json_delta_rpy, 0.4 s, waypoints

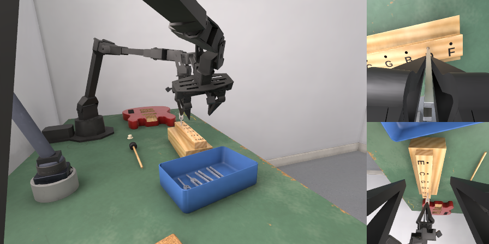R 385 -56 175, 10 50 -86, -100 4 -9, 60. L 415 157 133, -1 1 -100, 34 94 0, 4. Camera 152 -547 302, 34 90 -27, 93 -36 -4

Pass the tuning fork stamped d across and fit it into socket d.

{"right": {"position": {"x": 0.0, "y": 0.0, "z": -0.1}}, "left": {"position": {"x": -0.1, "y": 0.2, "z": -4.1}, "rotation": {"roll": -0.1, "pitch": 0.0, "yaw": 0.0}, "grip": 0.00}}
